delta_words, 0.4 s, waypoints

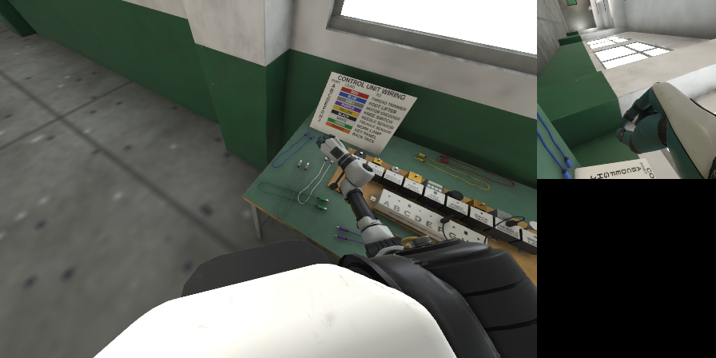R 226 586 556, -14 47 87, -73 -64 23, 0, tips 15 38 124, 16 56 126, 7 44 74, -10 40 66, -21 39 60. Base. Head -12 57. Camera 762, 0 84 54, 100 0 0

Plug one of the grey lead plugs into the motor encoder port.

R left 35 down 40 near 5 tipnear 8 ccw 7 tipright 19t500500500i500500500m500500500r500500500l500500500
